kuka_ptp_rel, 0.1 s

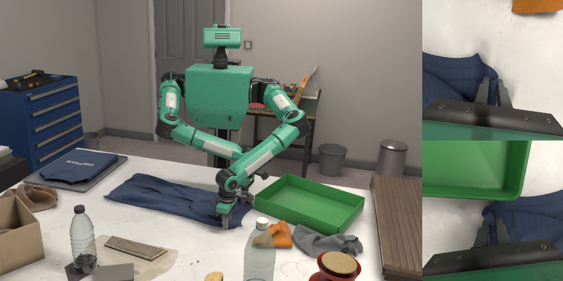R joints 77 -12 -109 80 -105 74 18, 445 202 815, 7 -2 -100, 98 -20 7, 16. L joints 85 24 -116 73 -83 65 -54, 662 163 815, -7 1 -100, 98 -20 -7, 16. Torso joints 673. Base. Camera 2000 385 1687, -91 -20 -35, -22 98 2

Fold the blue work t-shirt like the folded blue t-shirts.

R: PTP_REL {A1 -0.05, A2 0.14, A3 0.06, A4 -0.08, A5 -0.01, A6 -0.19, A7 -0.21}
R: GRIP(12.5)
L: PTP_REL {A1 0.10, A2 0.22, A3 -0.13, A4 0.47, A5 -0.27, A6 -0.19, A7 0.35}
L: GRIP(13.1)
